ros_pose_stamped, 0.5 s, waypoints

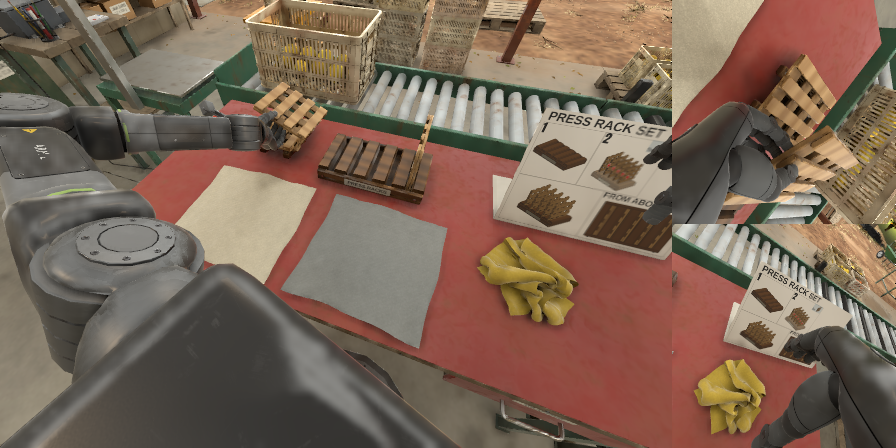R 473 -134 1184, 0 0 -100, 100 0 0, 96, tips 15 -12 123, 21 106 124, 4 106 125, -13 107 122, -28 104 102. L 481 598 990, 96 29 -1, 11 -36 93, 10, tips 16 -38 123, 22 -62 124, 5 -64 123, -12 -63 121, -28 -64 109. Base. Head 37 54. Camera 56 47 1418, 45 35 -82, 61 -80 -1
right_pose: {position: {x: 0.4726, y: -0.1337, z: 1.1838}, orientation: {x: 0.707, y: 0.707, z: 0.000, w: 0.001}}
right_gripper: {position: 0.0960}
right_thumb: {thumb_x: 0.0149, thumb_y: -0.0120, thumb_z: 0.1231}
right_index: {index_x: 0.0211, index_y: 0.1056, index_z: 0.1242}
right_middle: {middle_x: 0.0039, middle_y: 0.1063, middle_z: 0.1253}
right_ring: {ring_x: -0.0126, ring_y: 0.1067, ring_z: 0.1216}
right_little: {little_x: -0.0281, little_y: 0.1044, little_z: 0.1022}
left_pose: {position: {x: 0.4810, y: 0.5978, z: 0.9897}, orientation: {x: 0.525, y: 0.477, z: 0.636, w: 0.305}}
left_gripper: {position: 0.0101}
left_thumb: {thumb_x: 0.0157, thumb_y: -0.0378, thumb_z: 0.1231}
left_index: {index_x: 0.0221, index_y: -0.0623, index_z: 0.1242}
left_middle: {middle_x: 0.0046, middle_y: -0.0636, middle_z: 0.1235}
left_ring: {ring_x: -0.0124, ring_y: -0.0631, ring_z: 0.1209}
left_little: {little_x: -0.0276, little_y: -0.0644, little_z: 0.1089}
base: {forward: 0.0000, left: 0.0000, turn_left: 0.000}
head: {pan: 0.650, tilt: 0.948}

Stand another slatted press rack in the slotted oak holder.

right_pose: {position: {x: 0.4732, y: -0.1341, z: 1.1835}, orientation: {x: 0.707, y: 0.707, z: 0.000, w: 0.000}}
left_pose: {position: {x: 0.5317, y: 0.4411, z: 1.0108}, orientation: {x: 0.634, y: 0.296, z: 0.705, w: 0.114}}
left_gripper: {position: 0.0000}
left_thumb: {thumb_x: 0.0204, thumb_y: -0.0741, thumb_z: 0.1017}
left_index: {index_x: 0.0202, index_y: -0.0412, index_z: 0.1152}
left_middle: {middle_x: 0.0047, middle_y: -0.0584, middle_z: 0.1219}
left_ring: {ring_x: -0.0124, ring_y: -0.0573, ring_z: 0.1192}
left_little: {little_x: -0.0276, little_y: -0.0649, little_z: 0.1089}
base: {forward: -0.0002, left: -0.0002, turn_left: 0.000}
